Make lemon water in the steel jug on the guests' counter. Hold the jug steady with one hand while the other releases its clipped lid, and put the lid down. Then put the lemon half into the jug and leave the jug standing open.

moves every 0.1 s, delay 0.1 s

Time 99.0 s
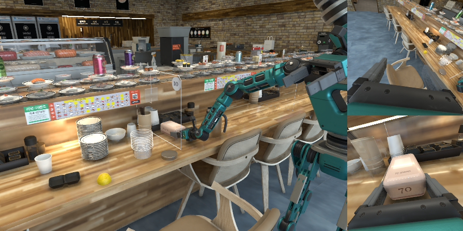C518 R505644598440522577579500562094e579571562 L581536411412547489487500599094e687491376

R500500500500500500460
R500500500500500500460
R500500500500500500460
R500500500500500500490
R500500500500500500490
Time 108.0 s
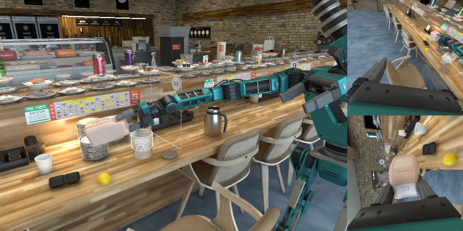C518 R444588475410531470522593529059e562563517 L581549411412547489487500599094e687503376

R500519500e500519499 L500518500e500519500
R500519500e500518500 L500518500e501519500
R500520500e500519500 L500519500e500519500
R500518500e500519500 L500518500e500519500
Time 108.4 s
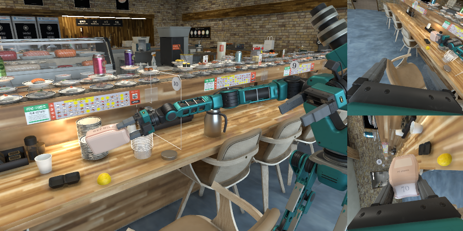C518 R444596475410531470522593529059e562572517 L581558411412547489487500599094e686512376

R500519500e500519500 L501519500e500519500
R500518500e500518500 L501518500e501518501
R500517500e500519500 L500518500e500519501
R500518500e500520500 L500519500e499520500
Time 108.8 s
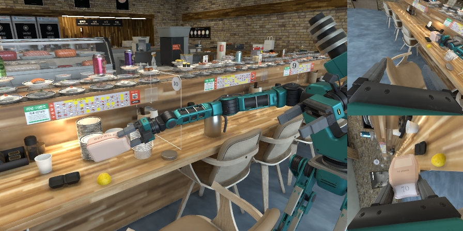C518 R444605475410531470522593529059e562580517 L581566411412547489487500599094e687520376

R500519500e500519500 L500519500e500519500
R500519500e500518500 L500519500e500519501
R500519500e500519500 L500519500e500519501
R500518500e500519501 L500518500e501519501
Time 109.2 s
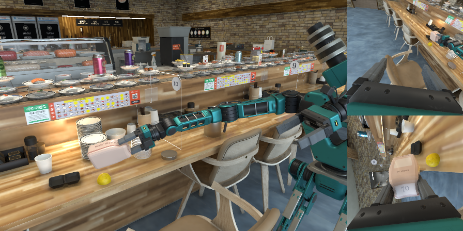C518 R444613475410531470522593529059e562589517 L581575411412547489487500599094e687528376

R500513500e499517502 L500513500e502517502
R500506500e500511502 L500507500e502511502
R500501500
hold
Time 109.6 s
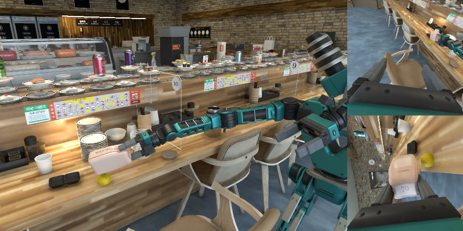C518 R444619475410531470522593529059e562596517 L581580411412547489487500599094e687535376

hold
hold
hold
R499506500
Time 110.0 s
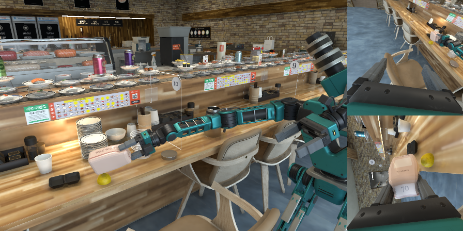C518 R444619475410531470522593529059e562596517 L581580411412547489487500599094e687535376

R499512499500500499500
R498513499
R499512500501500499500e503502479
R501512500
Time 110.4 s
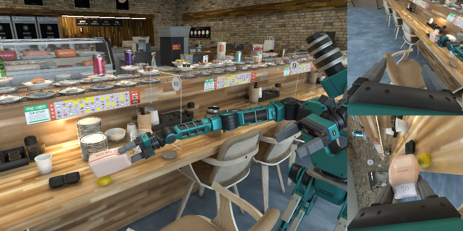C518 R443623475410532470523593529059e563597513 L581580411412547489487500599094e687535376

R501510500
R501509501
R502507501e499504509
R503502502e497501522
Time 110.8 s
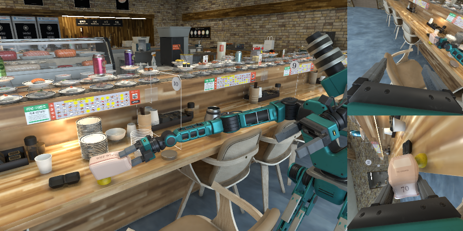C518 R443627475410532470523593530059e563599510 L581580411412547489487500599094e687535376

R506503505e496497531
R509505507e497497533
R509504507499500499504
R509502507
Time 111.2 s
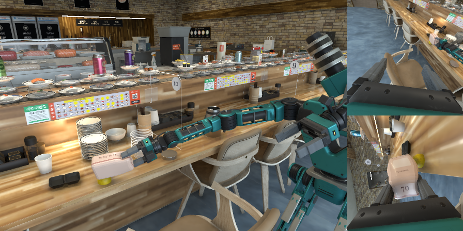C518 R446628477410532470522593530059e562598521 L581580411412547489487500599094e687535376

R509501507
R508501507
R508501506
R508502506
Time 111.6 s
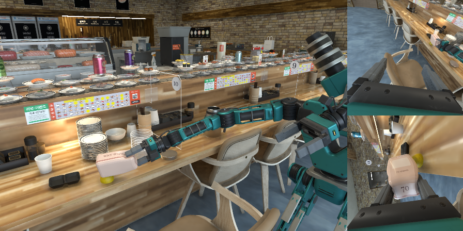C518 R449628480410532469523593530060e563600531 L581580411412547489487500599094e687535376

R508501506
R505501504
hold
hold
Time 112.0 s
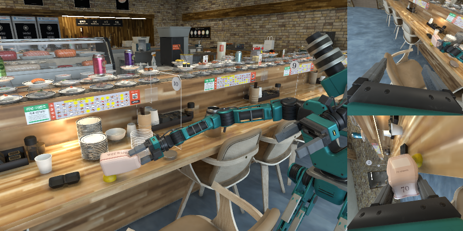C518 R452629482410532469523593530060e564601537 L581580411412547489487500599094e687535376

hold
R500494499
R499488498
R496486498500501498500
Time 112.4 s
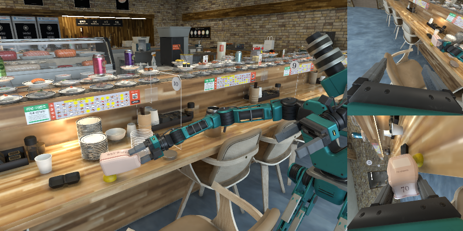C518 R452627482410532470523593530060e564600537 L581581411412547489487500599094e687535376

R493488498499501497500
R490492497499502497500
R487495496499503496500
R485497496499503495500
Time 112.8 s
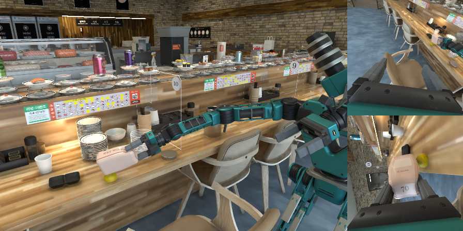C518 R449623481411536471528592528060e562596532 L581581411412547489487500599094e687535376

R485497496498502496500
R490500497499502498500
R495506498500502498500
R498510500
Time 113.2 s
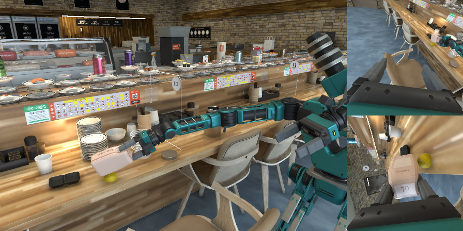C518 R443622479412540474534591525060e562594517 L581581411412547489487500599094e687535376

R501512500
R503507502500500498500
R505505504500500496500
R507502507500500494500
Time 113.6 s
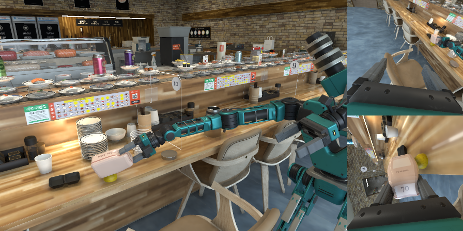C518 R444626480413542474536590525060e562595513 L581580411412547489487500599094e687535376

R508500508500501493500
R509498509501501493500
R510498508501501493500e500490520
R512499509501501495500e501491525
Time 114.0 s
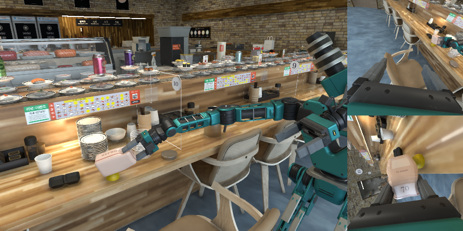C518 R447625483417549475544586525060e562593523 L581581411412547489487500599094e687535376

R515500511501500496500e501492530
R517501512
R518501511
R518501511500500498500
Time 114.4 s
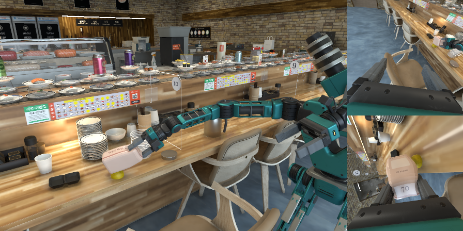C518 R454625488418552476547585525060e562590536 L581581411412547489487500599094e687536376

R518501511
R517501511500500497500
R517501511
R517501511501500498500
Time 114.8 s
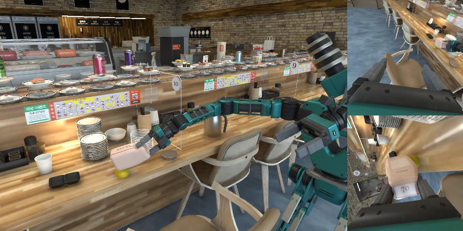C518 R462624492419553475548584525060e565589548 L581580411412547489487500599094e688536376

R517502511
R517502511
R517501511
R516501510501500497500
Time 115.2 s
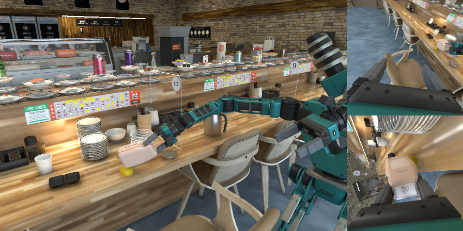C518 R470624497419554476548584526060e569589557 L581581411412547489487500599094e688536376

R515501509
R509501505
hold
hold
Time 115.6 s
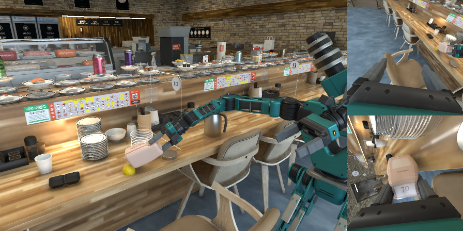C518 R475625500420556476550583526060e573588563 L581580411412547489487500599094e688536376

hold
R500490501
R498480500
R490479496500501498500
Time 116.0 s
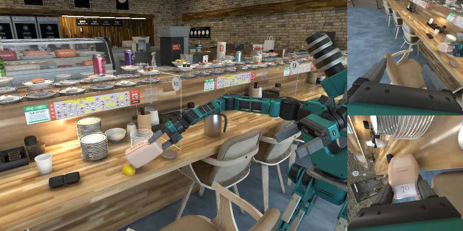C518 R475622501421556476550582526060e573588563 L581581411412547489487500599094e687536376

R482484491500501497500
R477489487501502497500
R475493487501502496500e485494465
R473496486501502496500e485493459
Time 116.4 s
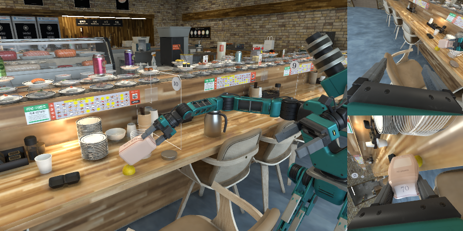C518 R466616496423560478555579526060e568586555 L581580411412547489487500599094e688536376

R473497487501502496500
R477500489501502497500
R482503491500501498500
R488509495500501499500
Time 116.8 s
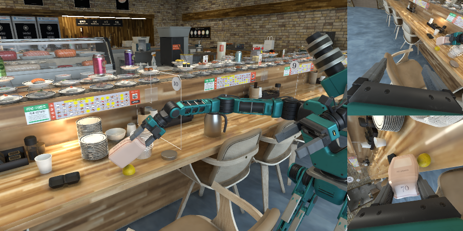C518 R455615491427565480561576525060e562584536 L581581411412547489487500599094e687535376

R493514498
R495515500
R497514500
R501510501501500498500
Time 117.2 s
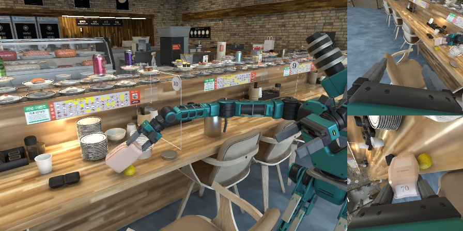C518 R452621490427566481561575525060e561586527 L581581411412547489487500599094e687535376

R505505504501500496500
R509501507501501493500
R511499509501501492500
R512498508502500493500
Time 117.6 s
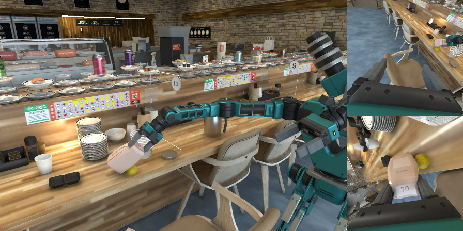C518 R455622492432571482566571525060e561586527 L581580411412547489487500599094e687535376

R513499508502500493500
R514500509501501494500
R514500508501501495500
R514500508501500496500
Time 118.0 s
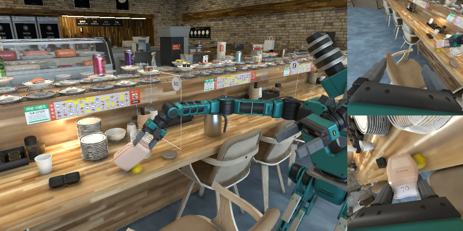C518 R461621496437576484572565526060e562585533 L581581411412547489487500599094e687535376

R513501507501500496500
R508502506
R503502502
hold
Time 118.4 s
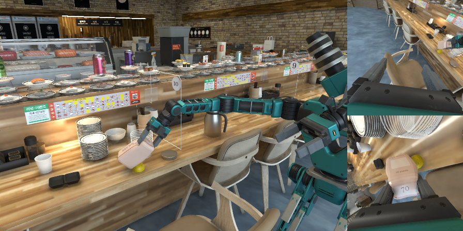C518 R465621498439578485574562526060e563584540 L581581411412547489487500599094e687535376

hold
Re500497498
R500497500 L500495500
R500489500e500487499 L500488500e501490501
R500482500e500481499 L500480501e501482501
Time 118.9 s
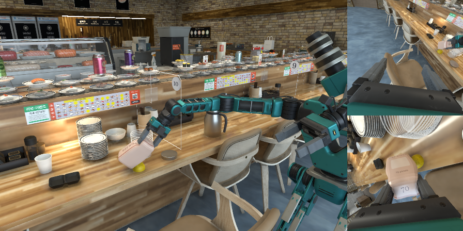C518 R465620498440578485574562527060e563583540 L581580411412547489487500599094e688535376

R500476499e500478499 L500476500e501478501
R500478499e500479500 L500478500e500479500
R500479499e500479501 L500480500e499480500
R500480500e500480501 L500481500e500480500
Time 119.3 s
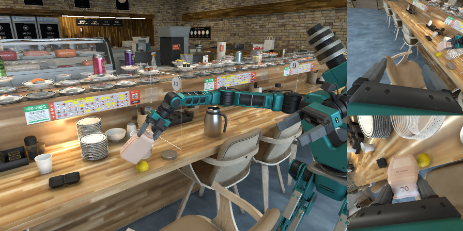C518 R465611498441579485575561526060e563574540 L581570411412547489487500599094e688526377

R500479500e500481501 L500481500e500480500
R500482500e500481501 L500482500e499481499
R500489500e500484501 L500489500e497485498
L500496500
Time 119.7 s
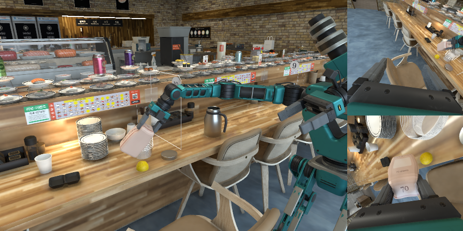C518 R465602498441579485575561527060e563565540 L581561411412547489487500599094e688517377

L500500500
hold
hold
hold
